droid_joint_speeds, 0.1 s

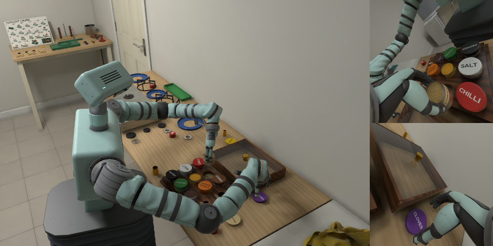R joints 63 38 -46 73 82 -69 20, 632 -128 52, 0 0 -100, 79 61 0, 71, tips 12 -2 105, 20 81 105, 5 81 105. L joints 64 40 -43 89 130 -102 -24, 474 79 111, 0 0 -100, 33 94 0, 45, tips 13 -10 105, 20 -68 105, 6 -67 105. Torso joints 254. Base. Camera 117 -1016 969, 19 84 -51, 97 -25 -4

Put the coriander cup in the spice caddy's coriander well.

[0.01, -0.01, 0.00, -0.01, 0.00, 0.00, 0.00, 0.12, 0.000, 0.000, 0.000, 0.000, 0.000, 0.000, 0.000, 0.000, 0.000, -0.15, -0.17, -0.06, 0.02, -0.29, 0.16, -0.06, 0.62, 0.000, 0.000, 0.000, 0.000, 0.000, 0.000, 0.000, 0.000, 0.000, 0.000, 0.000, 0.000, 0.00]
